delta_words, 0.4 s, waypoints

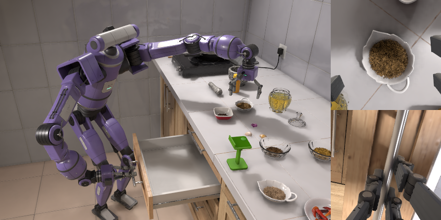R -179 1066 1280, 97 5 23, 5 -100 1, 12. L 432 707 1490, 3 100 1, -86 2 50, 128. Camera 1751, 0 47 88, 100 0 0

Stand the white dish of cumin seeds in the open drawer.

R left 2 down 1 near 1 tipaway 0 close 11 L right 7 down 54 away 12 tipaway 0
